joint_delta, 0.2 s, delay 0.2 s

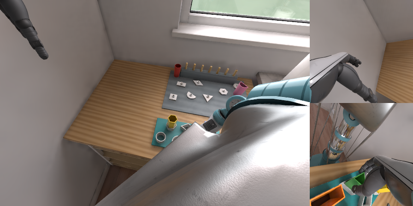R joints -49 20 34 127 75 -82 -86, 124 -332 90, 1 0 -100, 34 94 0, 43, tips 15 18 124, 21 76 125, 4 77 125. L joints 104 5 -70 88 63 -105 74, 472 -27 499, 0 0 -100, -100 0 0, 96, tips 15 12 123, 21 -106 124, 4 -106 125. Torso joints 474. Base. Head -40 54. Camera 81 -47 661, 45 -38 -81, -64 -77 0

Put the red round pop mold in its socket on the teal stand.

R472498600606560458612509t500495500i500505500m500504500 L502499501498501499499500 T499 B500500500 E501499
